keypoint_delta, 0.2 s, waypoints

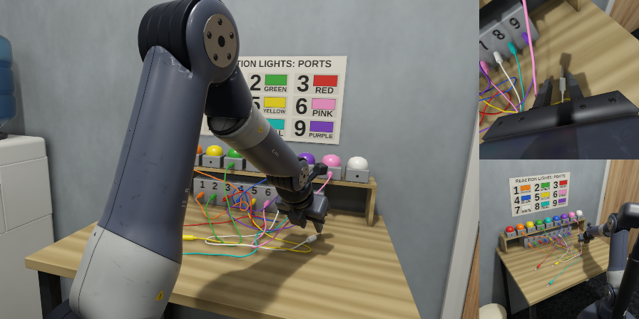R 188 308 736, 39 73 56, 82 0 -58, 31. Base. Camera 1175, 1 20 98, 100 -3 0

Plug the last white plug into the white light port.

R500512498500500499500500500 B500500500
